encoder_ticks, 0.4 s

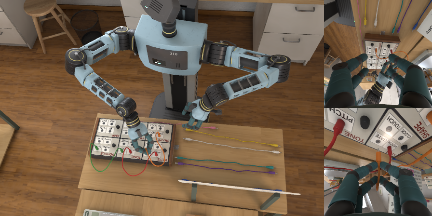R joints 111 32 -112 106 78 -40 -48, 547 11 133, 49 46 -74, -67 74 1, 1, tips 19 -7 131, 19 11 131, -19 6 130, -19 -5 130. L joints 137 69 -114 120 -54 73 63, 408 169 237, 13 -47 -87, 97 24 2, 44, tips 18 30 131, 19 -30 131, -19 -30 131, -19 30 131. Torso joints 647. Base. Camera 965 296 1383, -45 -19 -87, -26 96 -8
3316,2409,775,3253,2933,1598,1506,1,19,-7,131,19,11,131,-19,6,130,-19,-5,130,3611,2828,748,3411,1436,2879,2760,44,18,30,131,19,-30,131,-19,-30,131,-19,30,131,647,0,0,2048

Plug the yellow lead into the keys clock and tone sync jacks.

3299,2406,763,3256,2899,1610,1528,0,19,2,127,19,-4,125,-19,-5,124,-19,5,125,3597,3022,737,3408,1341,3066,2582,44,19,30,131,19,-30,131,-19,-31,131,-19,30,131,647,0,0,2048
